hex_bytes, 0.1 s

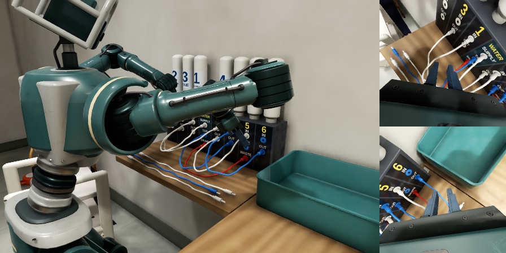R 180 316 855, 57 81 12, 8 10 -99, 22. L -73 314 1108, 6 82 57, 100 -4 -4, 22. Base. Camera 1273, 0 29 96, 100 1 0

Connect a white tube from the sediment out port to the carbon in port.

7AC8847D275880E8B6CCD8756B185E8A280472ECCC800800800
